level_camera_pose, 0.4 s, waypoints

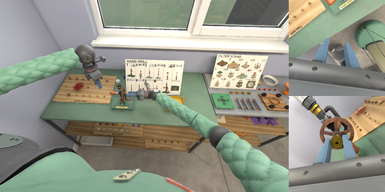R -120 751 603, -100 0 6, 5 47 88, 27. L -277 559 520, 0 100 0, 66 0 -75, 34. Base. Camera 896, 0 79 61, 100 0 0
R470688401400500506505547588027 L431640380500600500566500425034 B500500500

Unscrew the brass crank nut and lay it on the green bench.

R470688401400500505505500600000
